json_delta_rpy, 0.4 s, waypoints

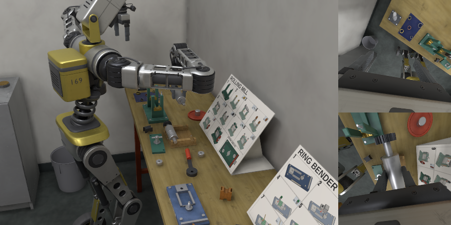R 364 -154 180, -1 0 -100, 94 -35 -1, 38. L 339 342 342, 0 0 -100, 0 -100 0, 110. Base. Camera -438 -1276 815, 49 74 -46, 83 -55 1

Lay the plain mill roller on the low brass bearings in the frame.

{"right": {"position": {"x": -6.6, "y": 158.7, "z": 20.6}, "rotation": {"roll": 0.3, "pitch": -0.2, "yaw": 0.0}, "grip": 0.26}, "left": {"position": {"x": -0.6, "y": 0.5, "z": 0.4}, "rotation": {"roll": -0.1, "pitch": -0.1, "yaw": 0.0}}, "base": {"forward": -0.2, "left": 0.0, "turn_left": 0.0}}
